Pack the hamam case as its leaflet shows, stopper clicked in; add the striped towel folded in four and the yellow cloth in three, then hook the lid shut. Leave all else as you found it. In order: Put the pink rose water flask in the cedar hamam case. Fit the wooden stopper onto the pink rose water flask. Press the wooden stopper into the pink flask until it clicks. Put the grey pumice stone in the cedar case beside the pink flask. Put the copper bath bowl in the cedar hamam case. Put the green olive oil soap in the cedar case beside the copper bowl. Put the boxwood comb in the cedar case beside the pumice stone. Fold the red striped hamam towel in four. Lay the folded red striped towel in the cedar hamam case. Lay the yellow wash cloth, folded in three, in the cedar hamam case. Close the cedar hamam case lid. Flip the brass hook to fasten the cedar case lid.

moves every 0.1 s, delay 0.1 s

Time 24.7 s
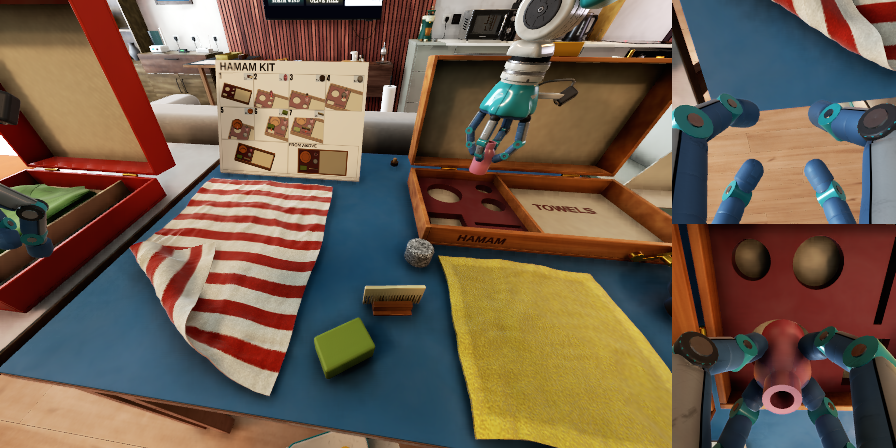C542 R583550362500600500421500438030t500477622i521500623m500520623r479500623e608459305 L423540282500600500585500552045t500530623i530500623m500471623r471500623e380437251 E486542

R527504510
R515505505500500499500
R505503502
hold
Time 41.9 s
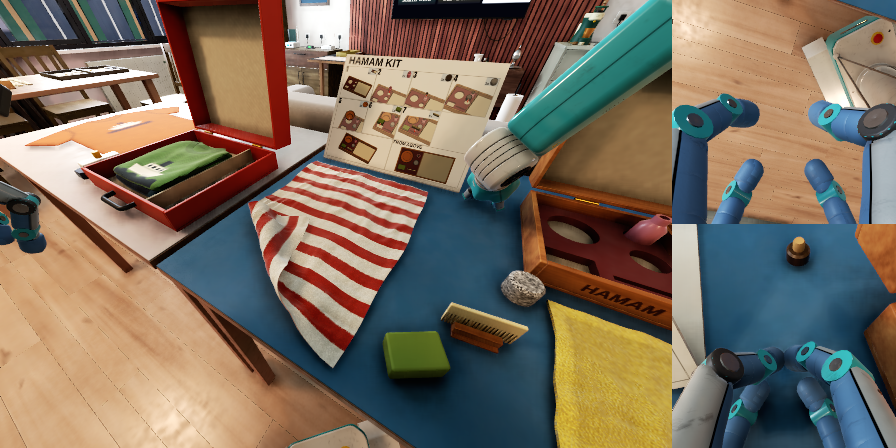C542 R589572358553563557521555419017t500491623i509500624m500522623r477500623e594476311 L423538282500600500585500552046t500530623i530500623m500471623r471500623e380436250 E486542

hold
hold
R505496504
R511493508
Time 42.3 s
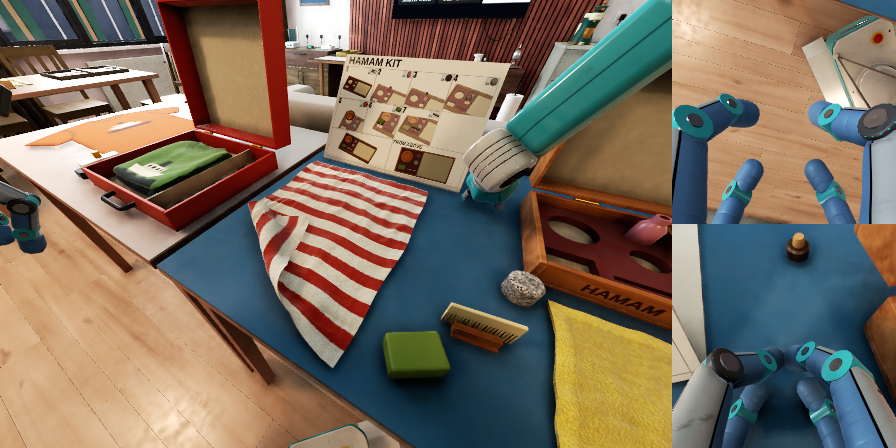C542 R590572358553563557521555419017t500491623i509500624m500522623r477500623e595476311 L423538282500600500585500552046t500530623i530500623m500471623r471500623e380436250 E486542

R516489513500501500500
R519488516
R517489514500501500500
R512492510
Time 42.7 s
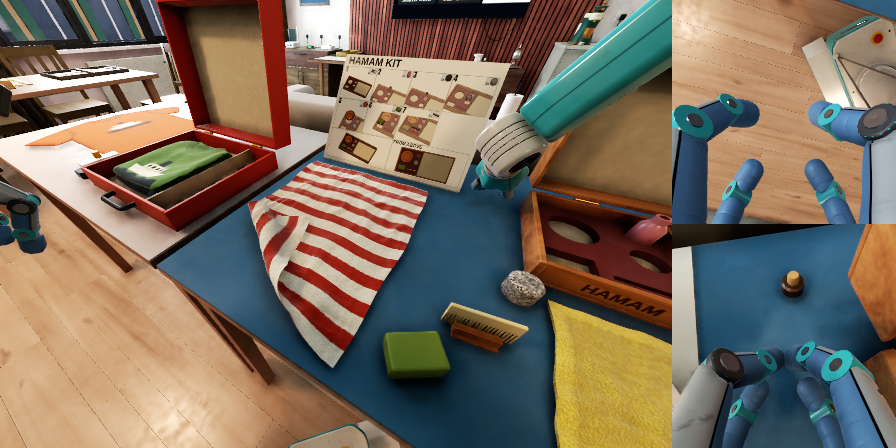C542 R597568364554563556520555419017t500491623i509500624m500522623r477500623e598473310 L423538282500600500585500552046t500530623i530500623m500471623r471500623e380436250 E486542

R507494505
R502497501
hold
hold
R503500504501502500500
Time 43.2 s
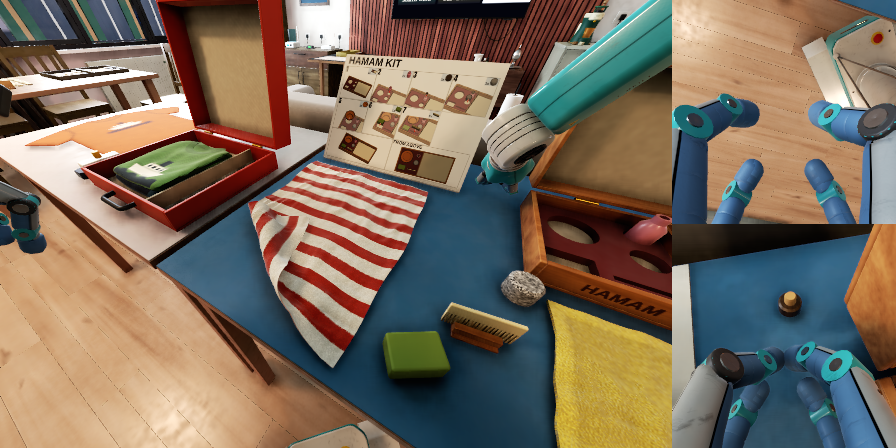C542 R598567366554563556520555419017t500491623i509500624m500522623r477500623e599472310 L423538282500600500585500552046t500530623i530500623m500471623r471500623e380436250 E486542

R507500509501503500500
R512501514500504500500
R515502518500506500500e492507502
R517503519500507500500
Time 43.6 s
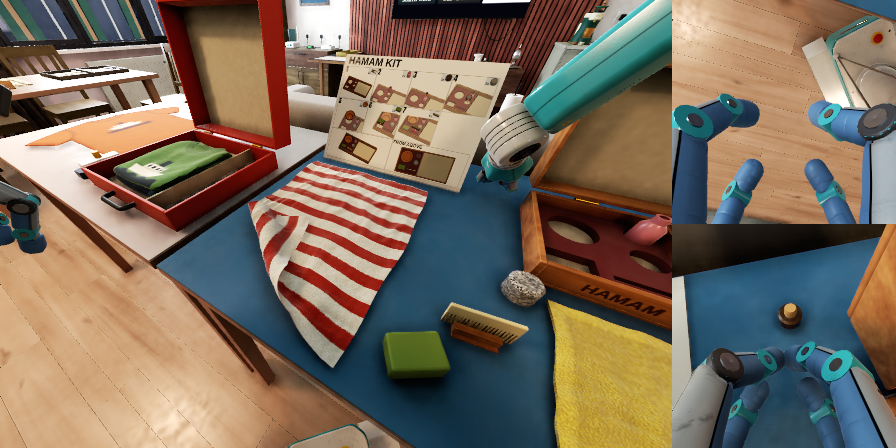C542 R602568371557563553516555418017t500491623i509500624m500522623r477500623e597475310 L423538282500600500585500552046t500530623i530500623m500471623r471500623e380436250 E486542

R517502517500508500500
R518501513500509500500
R517501511500510500500
R518501510500510500500
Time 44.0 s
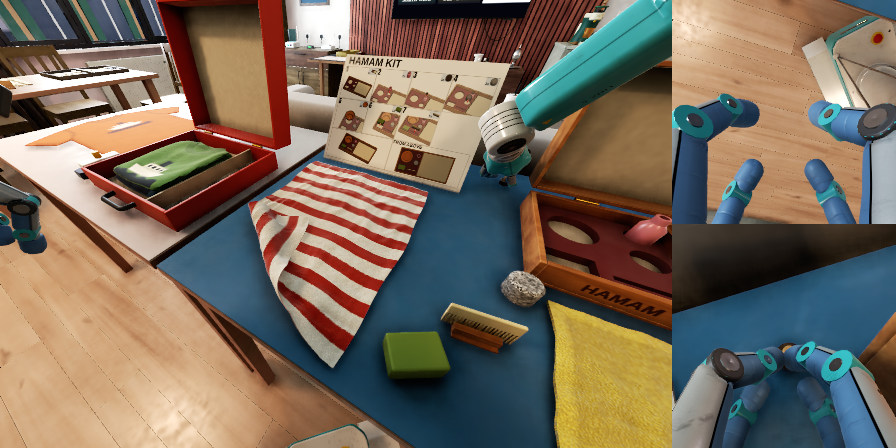C542 R610569377563563545505555416017t500491623i509500624m500522623r477500623e594481311 L423539282500600500585500552046t500530623i530500623m500471623r471500623e380436250 E486542

R518501508501510500500
R516500506501509499500
R511500504500507499500
R506499502500504500500
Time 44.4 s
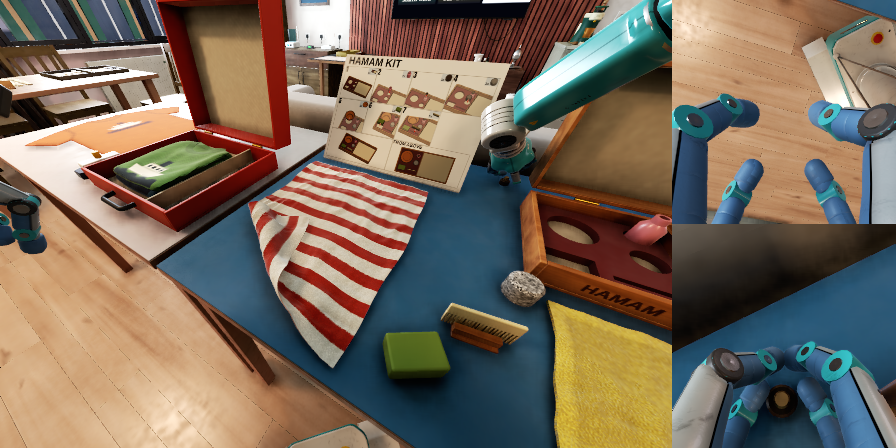C542 R617570381569563536493555417017t500491623i509500624m500522623r477500623e591487310 L423539282500600500585500552046t500530623i530500623m500471623r471500623e380436250 E486542

hold
hold
hold
R500501500
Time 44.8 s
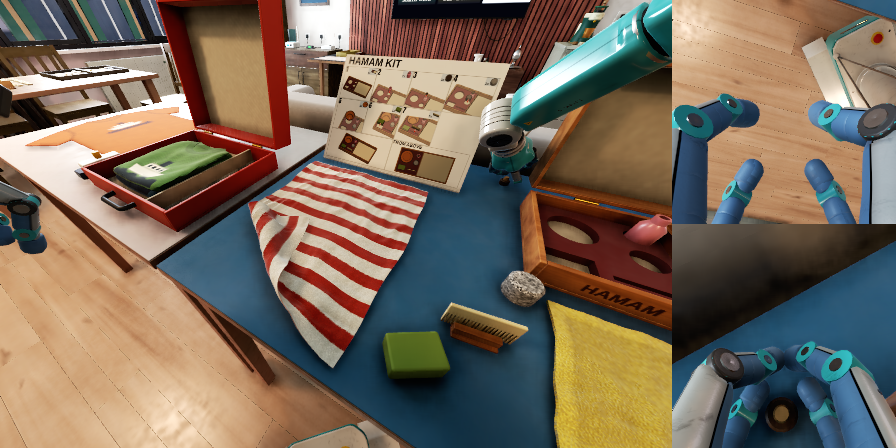C542 R618570381570563534491555417017t500491623i509500624m500522623r477500623e591488310 L423539282500600500585500552046t500530623i530500623m500471623r471500623e380436250 E486542

R500504499
R499507499
R499508499
R499508499
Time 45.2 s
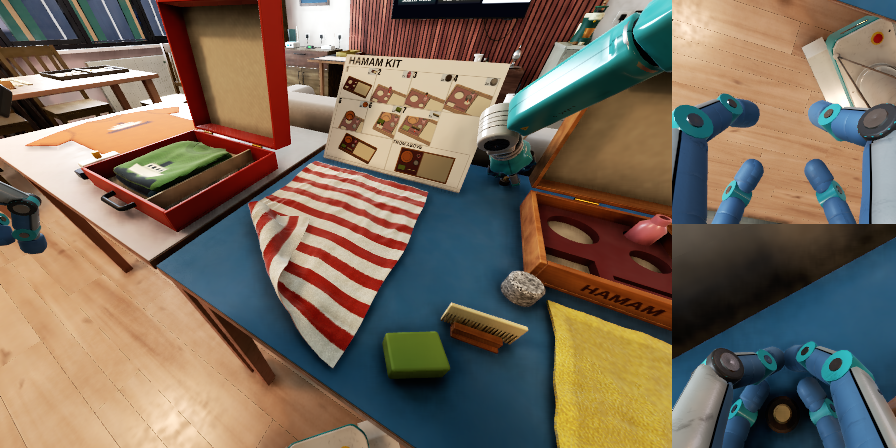C542 R618574381570563534491555417017t500491623i509500624m500522623r477500623e589492309 L423539282500600500585500552046t500530623i530500623m500471623r471500623e380436250 E486542

R500505499
R500503499
hold
Rr497500501
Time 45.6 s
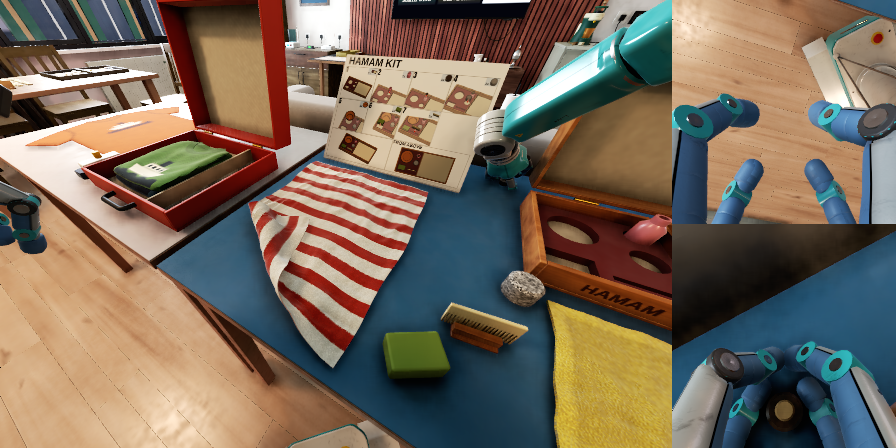C542 R618575381570563534491555417016t500491623i509500624m500521623r479500622e588494309 L423539282500600500585500552046t500530623i530500623m500471623r471500623e380436250 E486542

Rm500500501r495500501
R500500498r493500502
R496498497500498500500m500500501
R492497496500496500500
R488497494499493500500r493500502
R485498491499491500500
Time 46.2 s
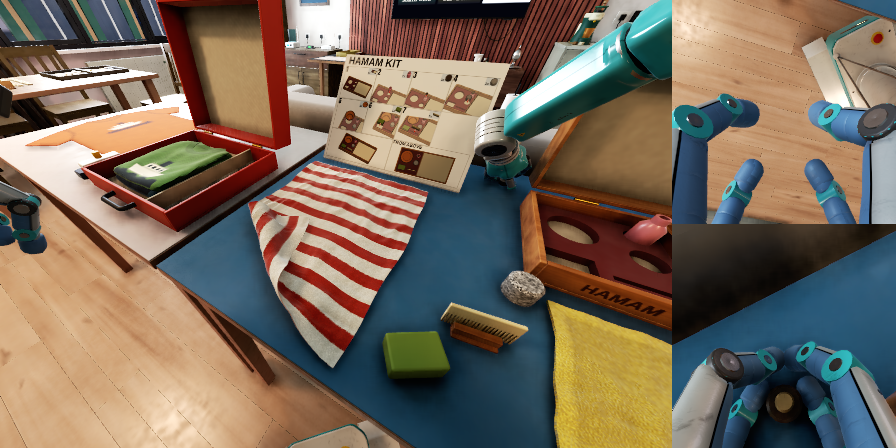C542 R615575381568563537494555417017t500491623i509500624m500521624r476500623e590490310 L423539282500600500585500552046t500530623i530500623m500471623r471500623e380436250 E486542

R483499488500489500500r496500501
R481500486500488500500r498500500e512487499
R480500483500487500500r499500500e513488498
R479499481500488501500r501500500
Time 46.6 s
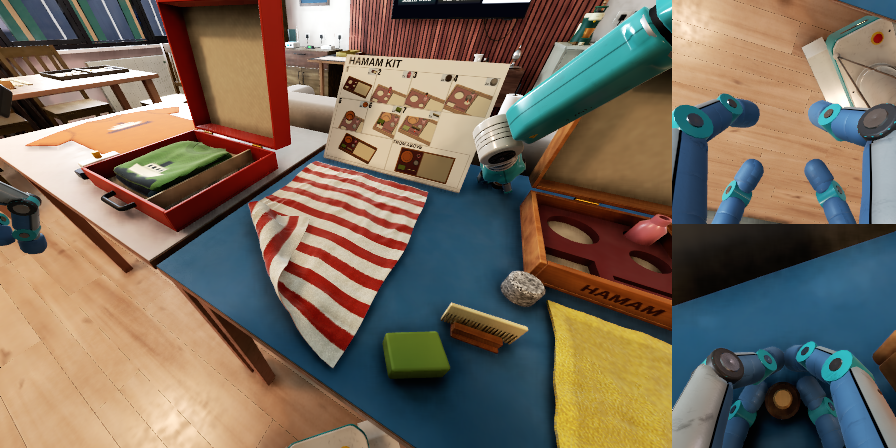C542 R607575376562563548509555417016t500491623i509500624m500521624r476500623e595483310 L423539282500600500585500552046t500530623i530500623m500471623r471500623e380436250 E486542

R478499479500491501500
R478499478500494500500
R478498477r501500500
R478498477500499500500m500500499
